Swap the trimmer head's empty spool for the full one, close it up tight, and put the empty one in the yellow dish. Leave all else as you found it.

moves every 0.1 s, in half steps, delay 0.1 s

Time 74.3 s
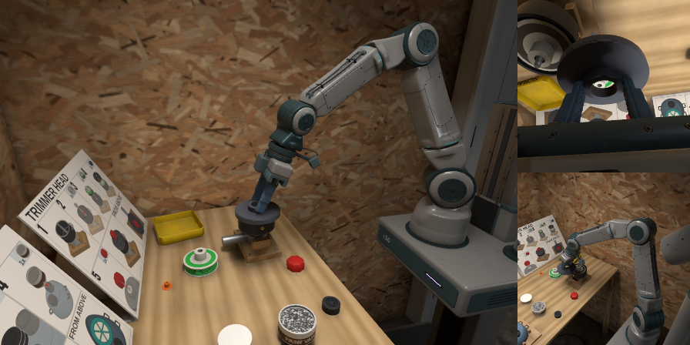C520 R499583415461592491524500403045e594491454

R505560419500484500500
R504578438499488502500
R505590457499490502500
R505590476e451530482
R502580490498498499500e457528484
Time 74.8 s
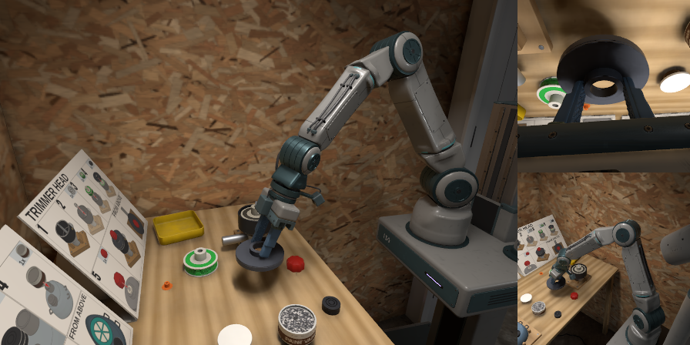C520 R500602397462592486536500407045e582497447

R501558498e472520483
R501534498e484512485
R501514498e492506493
R502504501
hold
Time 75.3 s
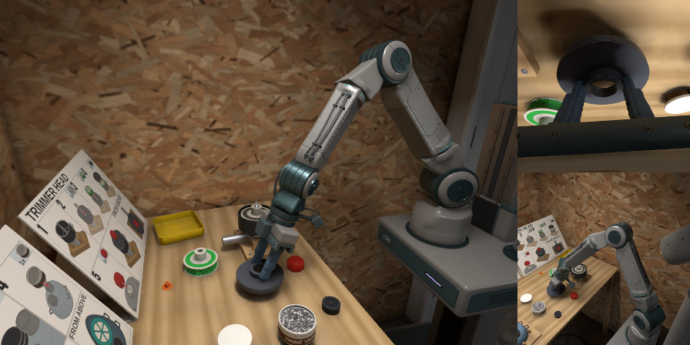C520 R500613397463592485536500407045e575501443

hold
R499508502
R497516501
R498522499
R500524500
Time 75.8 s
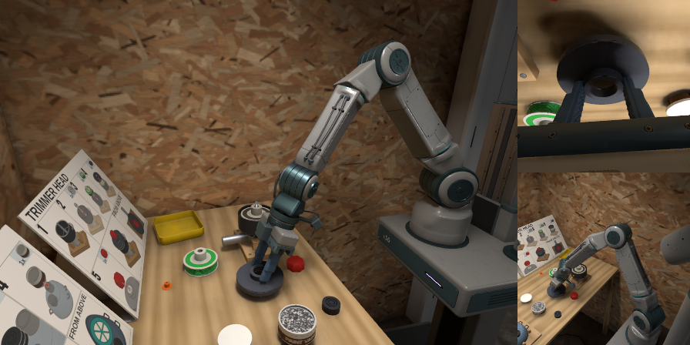C520 R500615397463592485536499407045e574502443

R502520501
R500514500
hold
hold
hold
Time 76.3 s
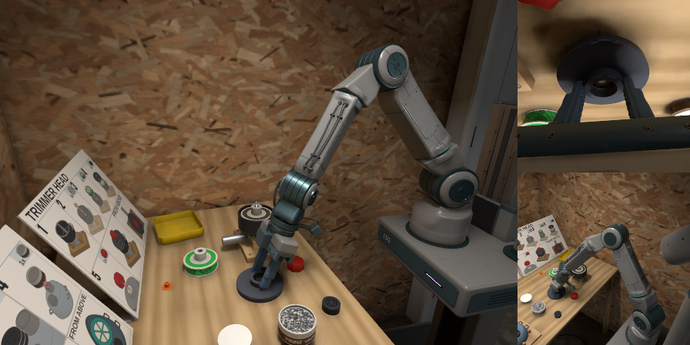C520 R500619396463592485536500407045e572503441

R499502502500500500524
hold
hold
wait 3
R506488502
R509474504
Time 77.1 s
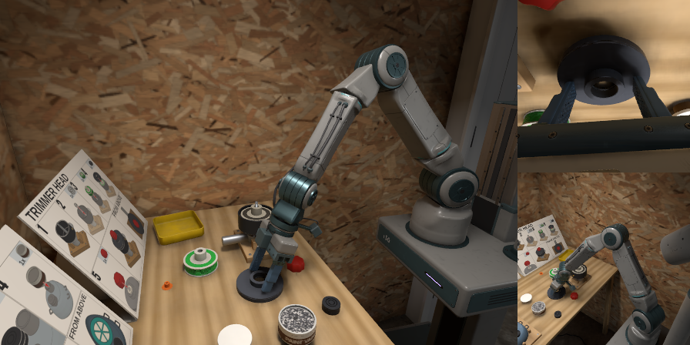C520 R500620397463592485536500407069e572504441

R511450504
R509428505
R504412518500504500500
R501406532500506500496
R503414550499510502500
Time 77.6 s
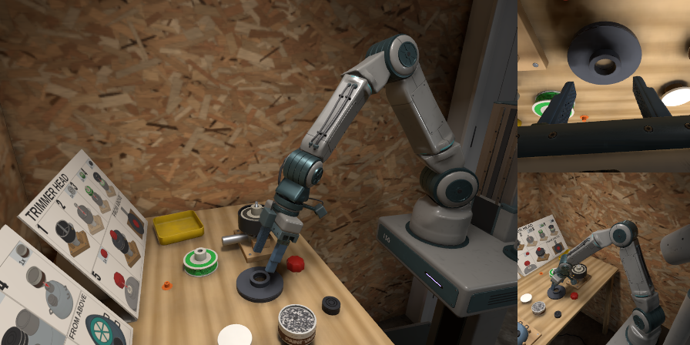C520 R502605399462592486535500406069e581497446

R504426570499514502494
R504444585501518503500
R505458596501520503496
R503470601499522504500
R500480603499522504496
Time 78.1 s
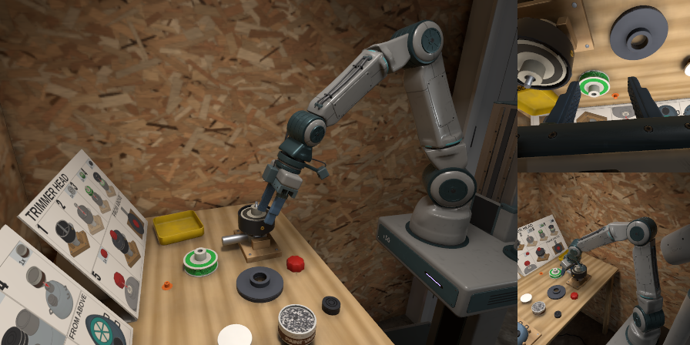C520 R503588415459591490524501403057e597489453

R493500592499520502500e514498520
R486520572499516502500e492504522
R484528543
R487524517
R493514502
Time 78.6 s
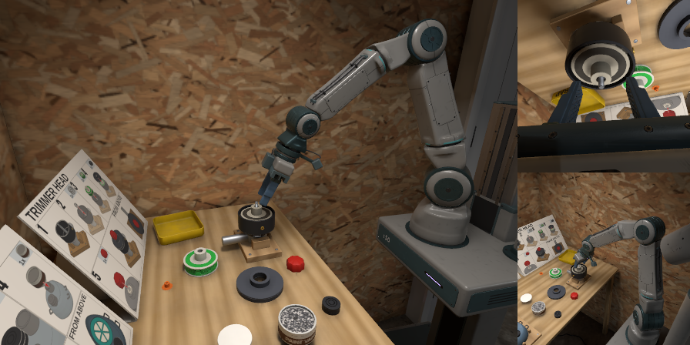C520 R501588439456590497507500400053e600489458

hold
hold
hold
R494512498
R487524500500502500500
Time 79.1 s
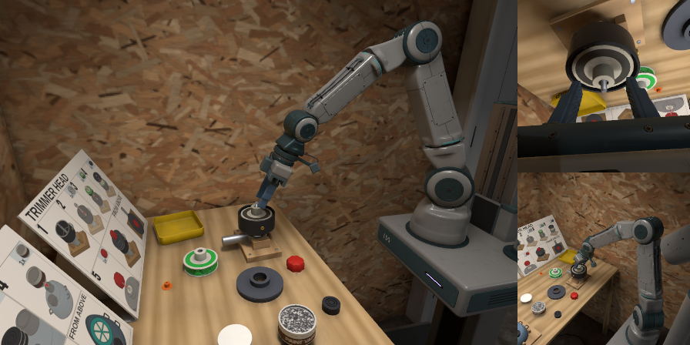C520 R500590440455589497507500400053e598489458

R485530501
R487526500
R494516500
hold
hold
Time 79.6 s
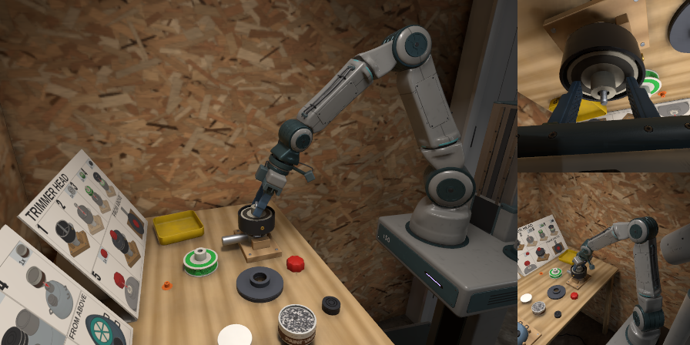C520 R497596439456590497506500400053e592492458

R500500500500500500460
R500500500500500500460
R500500500500500500460
R500500500500500500490
R500500500500500500490
R500500500500500500490
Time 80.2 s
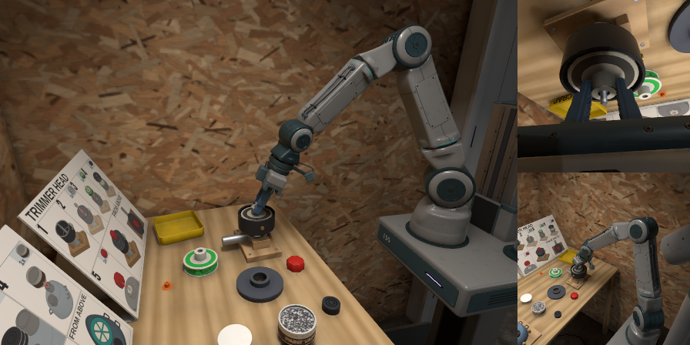C520 R497596439455589497506500400028e592492458

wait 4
R500488500
R500474500
R500456500
R500442500
R500436500
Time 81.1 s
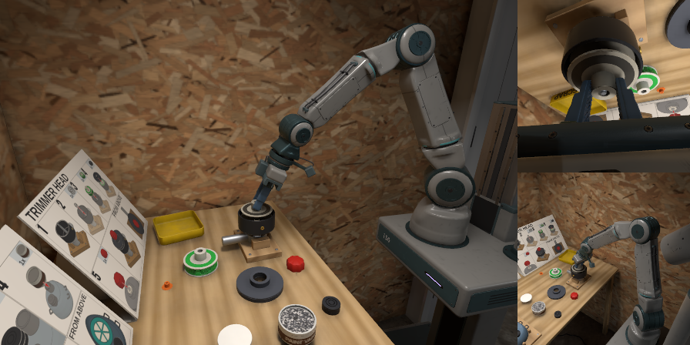C520 R497591439455589497506500400028e595491458

R497438497500498500500
R486456475500496500500
R473476452500492500500
R461498428500488500500
R453512414500486500500
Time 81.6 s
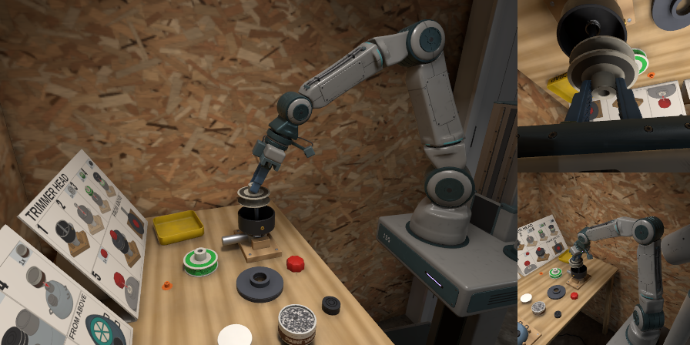C520 R494578434456590496509500400028e598489457

R452522407500486500500e430534489
R452524407499486502500
R452526407499484502500
R453528408499484502500
R454536412500486500500
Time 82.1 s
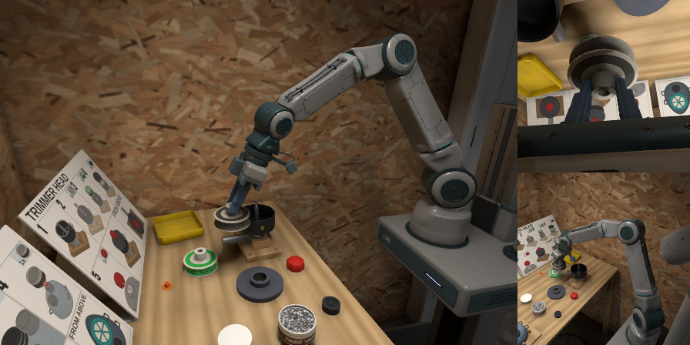C520 R482583410457590490522500403028e580498453

R456544417500486500500
R460558423499488502500
R465568434499490502500
R477574453499492502500
R486574474
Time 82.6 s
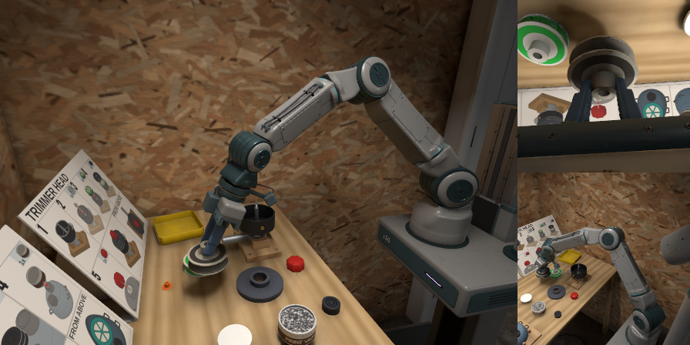C520 R470596389458590485534500406028e563512443

R495556490
R499534497500498500500e485516499
R500514500e492508505
R501506503
hold
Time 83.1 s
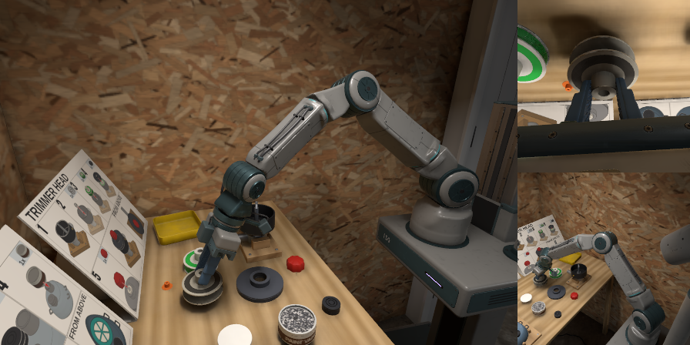C520 R468609385458589484536500407028e557518440

hold
R500506500
R500516500
R500522500
R500524500
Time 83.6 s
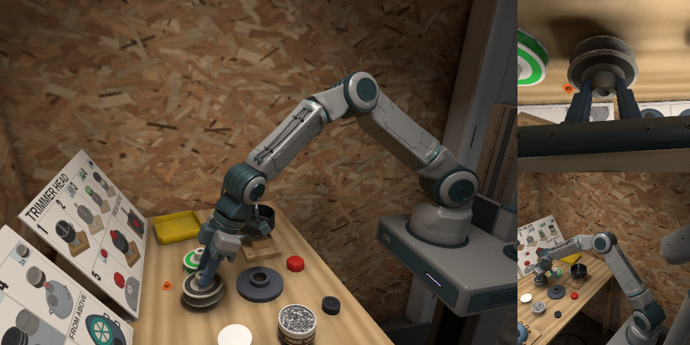C520 R469611385458590484536500407028e557519440

R500520500
R500514500
R499506502
R499502502500500500526
hold
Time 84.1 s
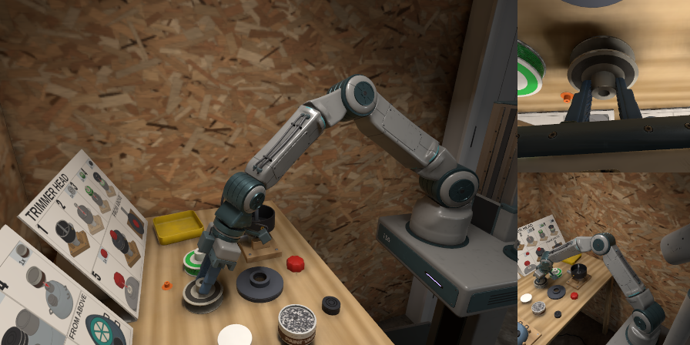C520 R468615385458589484536500407028e556521439

hold
hold
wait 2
R506490502
R509480504500502500500
R512462513500504500500
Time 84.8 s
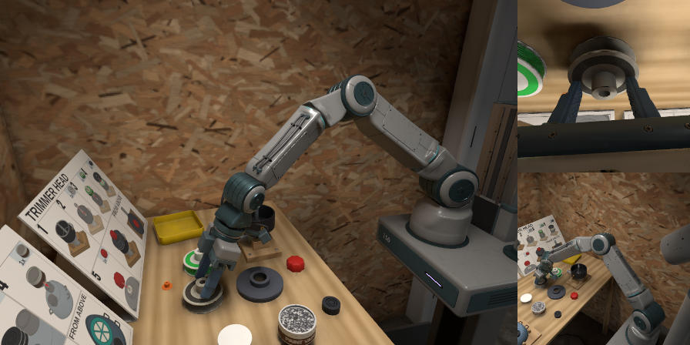C520 R469615385458590484536500407054e556520439

R511450528500508500500
R505452555500518500500
R495464577500528500500
R487480591500532500500
R485490591500532500500e511488521
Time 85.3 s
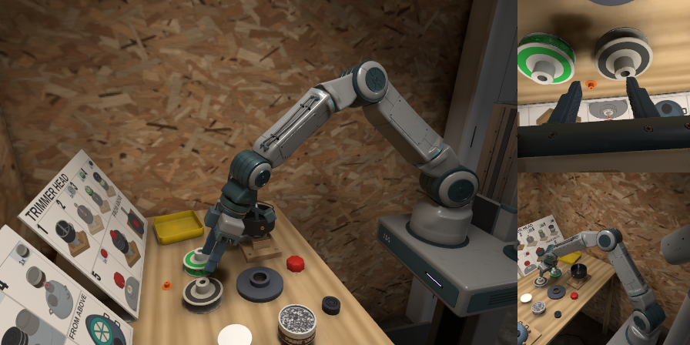C520 R470604396456589489524500403054e563512442

R479510573500526500500
R473528554500520500500
R477532528
R486524510502504501500
R495512502
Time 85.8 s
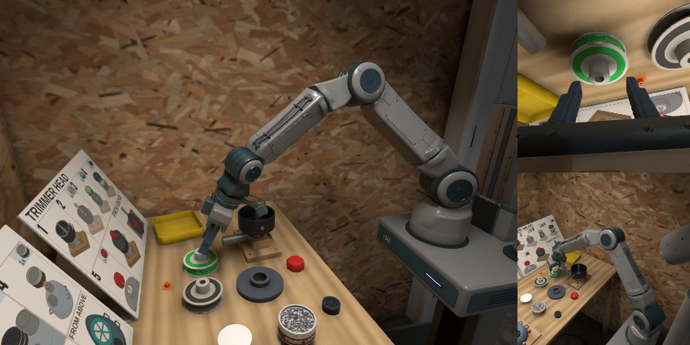C520 R465607413455589498503499400054e562513446

hold
R500500500
hold
R500502500
R496512505
R491522507
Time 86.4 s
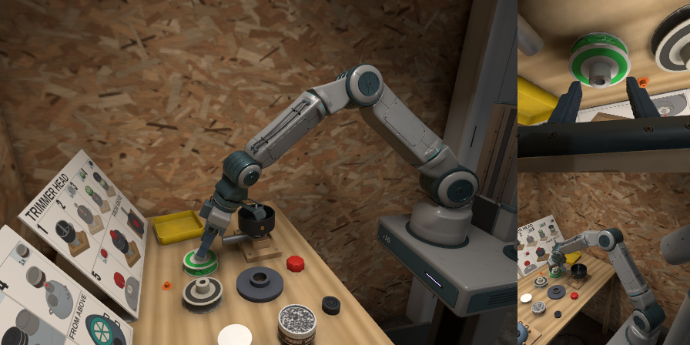C520 R464609413455589499502500400054e561514444

R487528506
R489526502
R494516500
hold
R500500500
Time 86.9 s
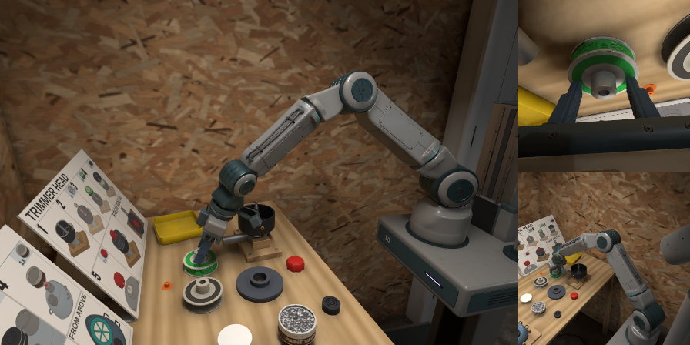C520 R461615415455589499502500400054e557518444

R500500500498500499460
R500500500498500499460
R500500500500500500460
R500500500500500500490
R500500500500500500490
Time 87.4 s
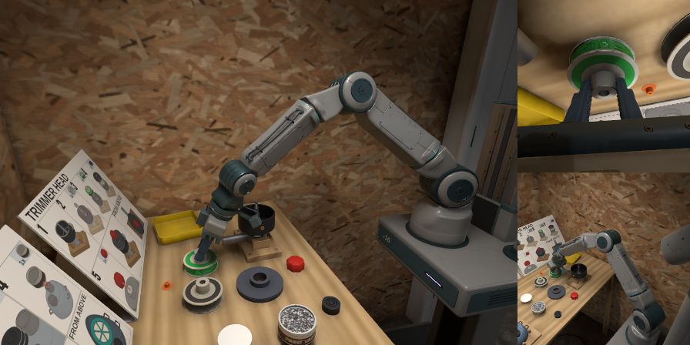C520 R461615414455589499502500400029e557518444

R499500502500500500490
hold
R500500500
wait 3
R500488500
R500472500
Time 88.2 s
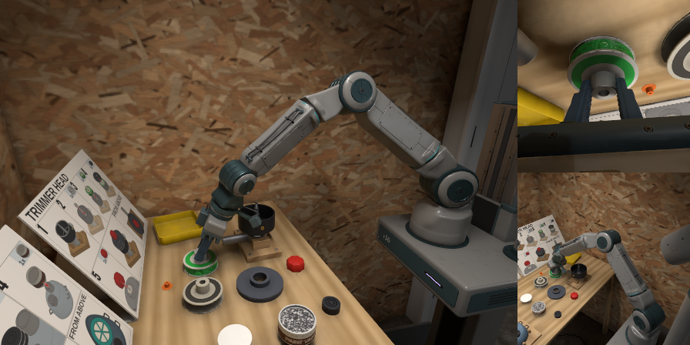C520 R461615415455589499502500400029e557518445

R501446503
R505424504
R517410511
R531404520
R545410534501498498500
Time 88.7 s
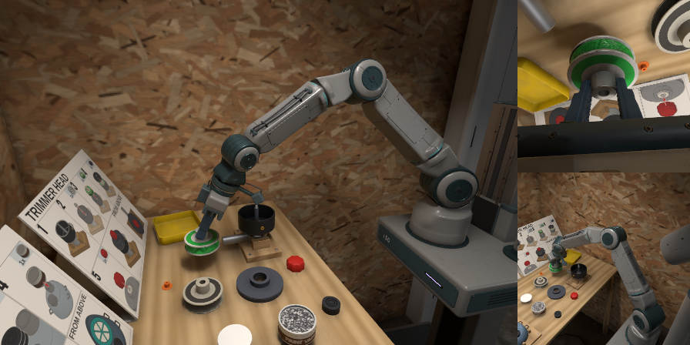C520 R464597416455589499502500400029e563511447

R557422541
R568438547500498500500e577446535
R577448552500498500500
R581456556500496500500
R581464556
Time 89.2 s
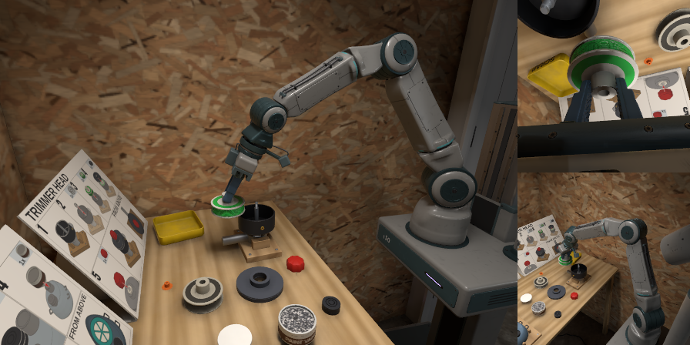C520 R479580427455589498504500400029e583497455

R577480552501498498500
R566496546
R541512528
R517520513
hold
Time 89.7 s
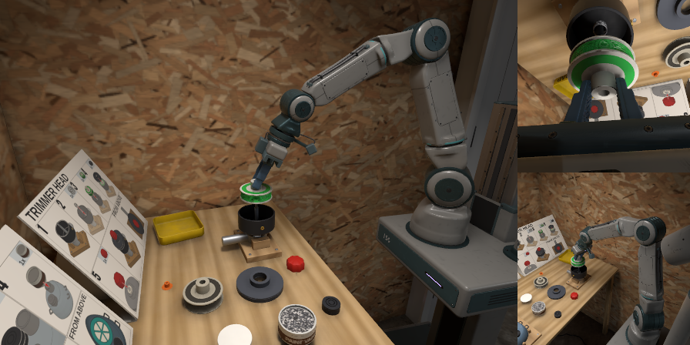C520 R497577439455589498506500400029e601488457

R500506500
hold
hold
hold
R499502502
R499508502
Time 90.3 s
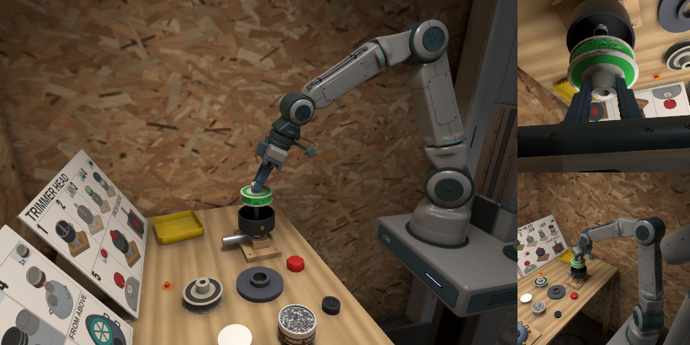C520 R497579439455589498506500400029e601488457

R500516500
R500522500
R500526500500498500500
R500522500
R500516500
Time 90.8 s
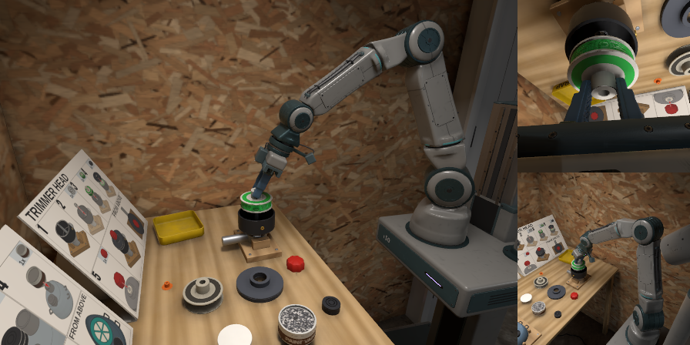C520 R497584439456590497507500400029e599489457

R500508500
R500504500
hold
hold
R500512500
R500526500
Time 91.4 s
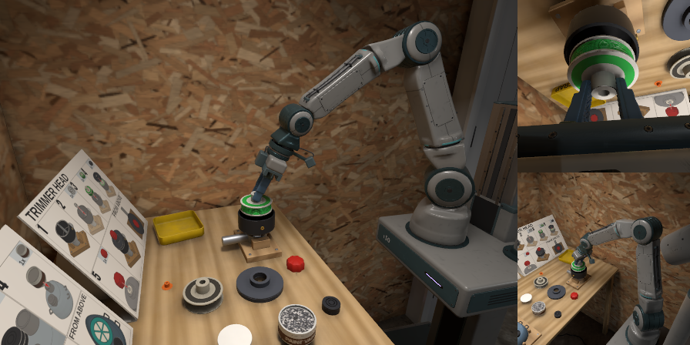C520 R497586439455590497507500400029e597490458

R500538500
R500542500
R500534500
R500522500
hold
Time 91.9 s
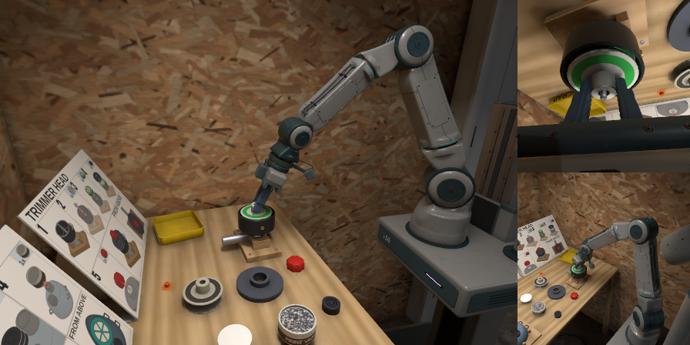C520 R497595439456590497507500400029e593492458

R501504498500500500525
hold
hold
hold
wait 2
R506488502
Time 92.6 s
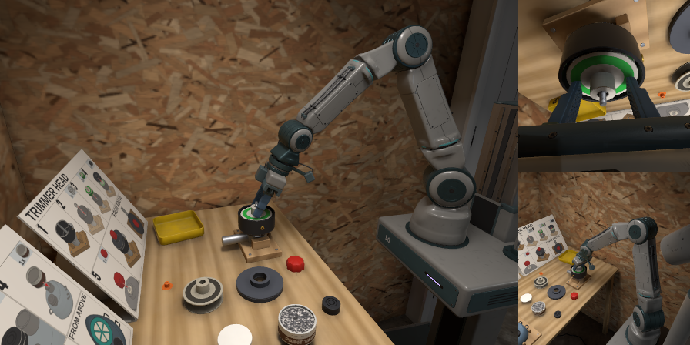C520 R497596439455589497507500400054e592492457

R512474502
R523454502
R527442495500500500504
R524450464501492498500
R516474429501484498504
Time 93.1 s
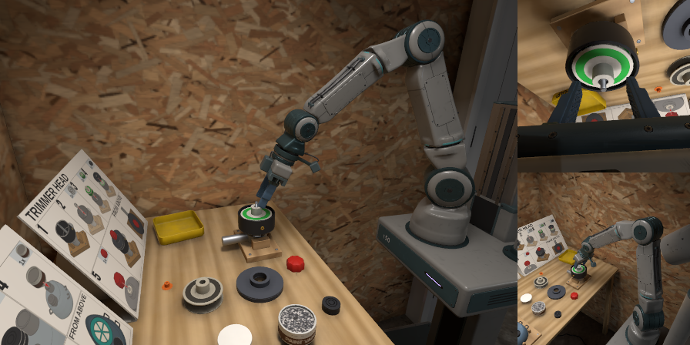C520 R501587439455589497506500400058e600488456

R513510409500480496500e486504493
R515536403500478496504e466510494
R514550407501478496500e456516488
R511558408501480496503
R504566414499482497500
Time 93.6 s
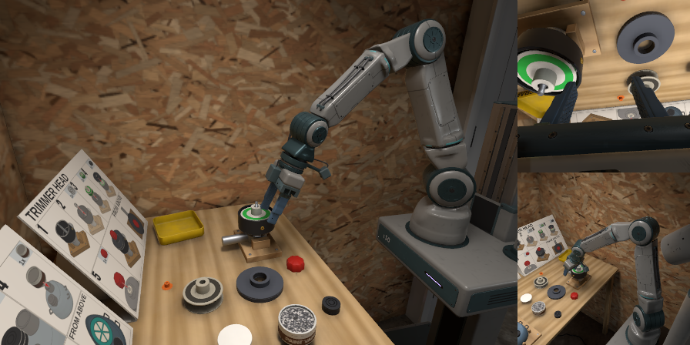C520 R505590417459591491524501403066e596490453

R497572424499484497500
R488576442501488498500
R483572459
R484554479500496500500
R488534491
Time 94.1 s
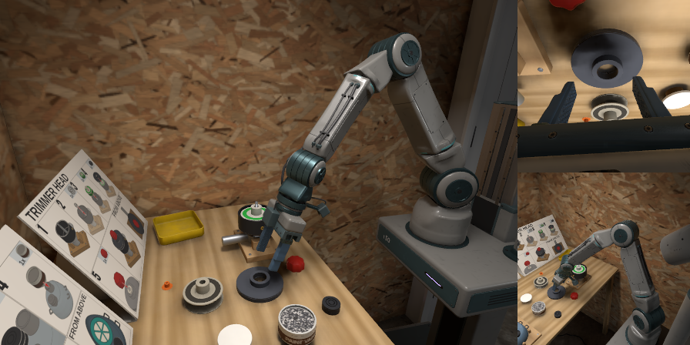C520 R503610399463592486535500406069e580498445

R494516498
hold
hold
hold
hold
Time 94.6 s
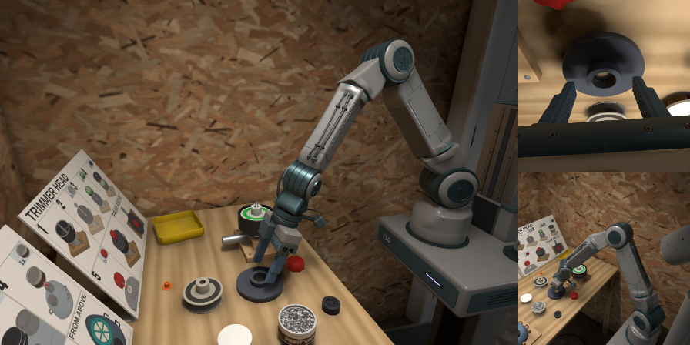C520 R502614397463592486537500407069e576501443

hold
R496510499
R493520497
R489526496
R491524496
R494514498
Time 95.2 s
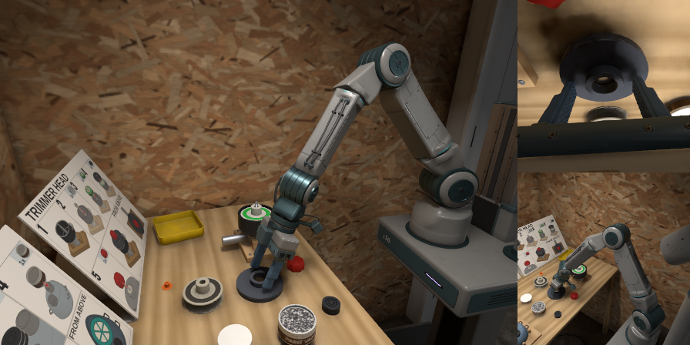C520 R500618397463592486537500407069e574503441

hold
hold
R500500500500500500460
R500500500500500500460
R500500500500500500460
R500500500500502500490
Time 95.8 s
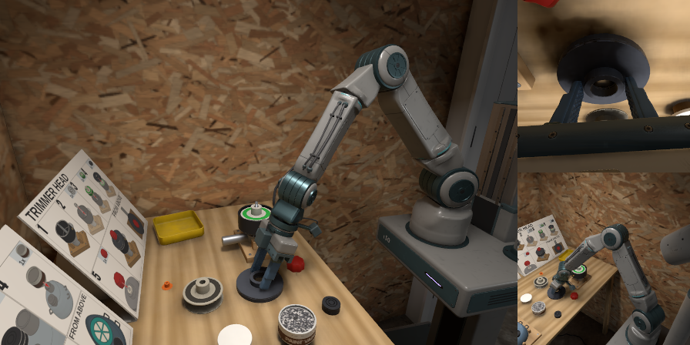C520 R500619397463592486537500407051e572504440

R500500500500500500490
R500500500500500500490
R500500500500500500490
R500500500500500500490
hold
